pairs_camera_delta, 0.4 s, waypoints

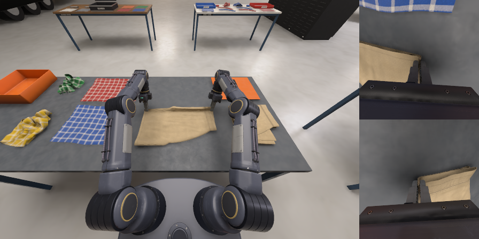R 223 -73 836, -14 84 53, 1 54 -84, 5. L -228 -72 833, 0 85 53, 0 -53 85, 4. Base. Head 0 52. Camera 1459, 0 -61 -79

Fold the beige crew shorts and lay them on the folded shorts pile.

R: position x=+1 y=+0 z=-1 rotation rx=+0.0 ry=+0.4 rz=-0.3 grip=+17 | L: position x=-1 y=+0 z=+1 rotation rx=+0.0 ry=-0.4 rz=+0.3 grip=+18 | base forward=+0 left=+0 turn_left=+0.0
